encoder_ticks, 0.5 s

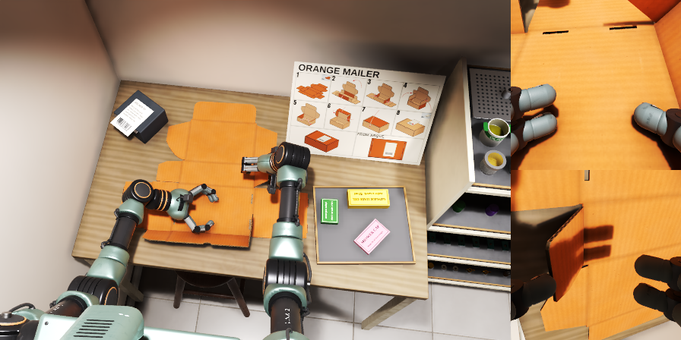R joints 38 -2 55 21 -79 -96, 657 -126 72, 23 39 -89, -14 92 36, 55, tips 0 -37 133, 12 35 135, -12 35 135. L joints 21 -5 56 54 -75 -15, 531 -5 15, 10 -83 -54, -99 -3 -13, 55, tips 0 36 135, 12 -36 136, -12 -36 136. Torso joints 780. Base. Camera 41 -193 1398, 42 5 -91, 12 -99 0
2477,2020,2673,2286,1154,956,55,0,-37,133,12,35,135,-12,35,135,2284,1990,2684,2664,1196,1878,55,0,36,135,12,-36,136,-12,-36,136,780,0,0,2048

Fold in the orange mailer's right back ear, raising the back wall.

2517,1982,2547,2401,1218,911,50,0,-32,133,12,35,135,-12,35,135,2292,1991,2645,2663,1223,1847,40,0,30,136,12,-36,136,-12,-31,136,778,0,0,2048
